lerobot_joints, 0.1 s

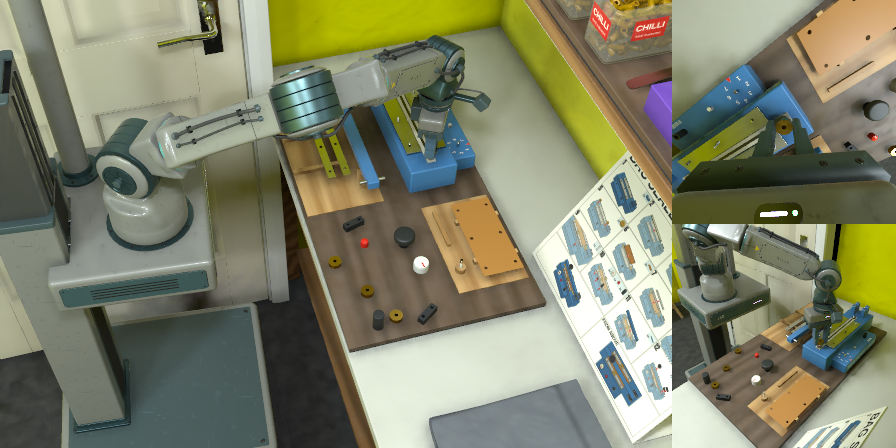R joints 31 55 61 89 -51 68 -116, 624 59 110, 0 0 -100, -40 -92 0, 24. Torso joints 468. Camera 217 -1179 1383, 11 64 -76, 98 -17 0
{"j1.pos": 30.7, "j2.pos": 54.5, "j3.pos": 61.2, "j4.pos": 88.8, "j5.pos": -50.5, "j6.pos": 67.8, "j7.pos": -115.8, "grip.pos": 21, "t1.pos": 468.0}

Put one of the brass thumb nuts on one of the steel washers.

{"j1.pos": 30.8, "j2.pos": 54.9, "j3.pos": 61.4, "j4.pos": 88.8, "j5.pos": -50.9, "j6.pos": 67.8, "j7.pos": -111.6, "grip.pos": 0, "t1.pos": 467.8}
